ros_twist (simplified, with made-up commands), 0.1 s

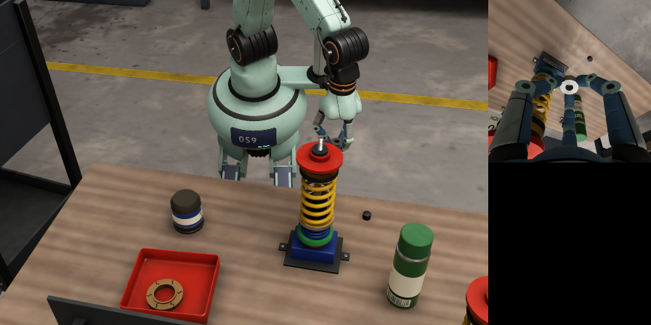R 370 232 271, 0 0 -100, 8 100 0, 23, tips 0 -20 146, 17 10 146, -16 9 146. Base. Camera 1410 129 1097, -75 -9 -65, -8 100 -4

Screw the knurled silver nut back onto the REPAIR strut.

twist: {linear: {x: 0.081, y: -0.028, z: 0.225}, angular: {x: 0.01, y: -0.01, z: -0.16}}
gripper: {position: 0.008}
thumb: {thumb_x: 0.000, thumb_y: 0.000, thumb_z: 0.000}
index: {index_x: 0.000, index_y: 0.000, index_z: 0.000}
middle: {middle_x: 0.000, middle_y: 0.000, middle_z: 0.000}
cmd_vel: {linear: {x: 0.000, y: 0.000}, angular: {z: 0.00}}
